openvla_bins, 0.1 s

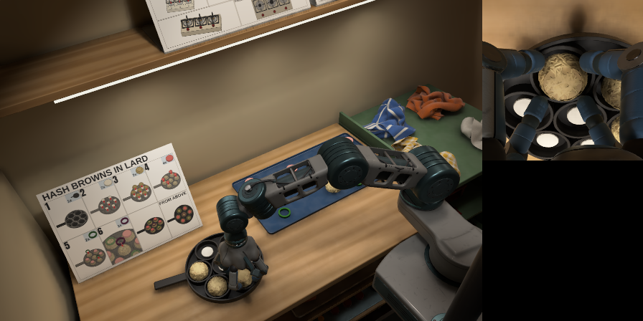R 3 325 1115, 10 75 66, -95 -13 28, 56, tips 0 -38 157, 37 0 157, 0 37 157, -37 0 157. Base. Camera 1024, -9 -75 -66

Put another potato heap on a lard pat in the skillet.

128 123 125 128 128 128 98 128 125 128 132 128 128 128 132 128 124 128 128 128 128 128
